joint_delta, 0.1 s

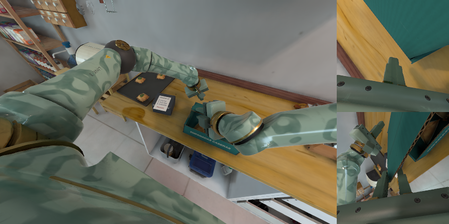R joints 115 14 -122 128 43 -60 31, 411 58 213, 57 54 -62, -45 -42 -79, 20. L joints 96 21 -121 68 115 -36 84, 633 94 96, 38 -37 -85, -42 75 -51, 0. Torso joints 418. Base. Head 28 50. Camera 109 36 551, 57 30 -77, 47 -88 0

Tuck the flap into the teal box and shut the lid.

R500500500500500500500499 L443412550324613386476501 B500500500
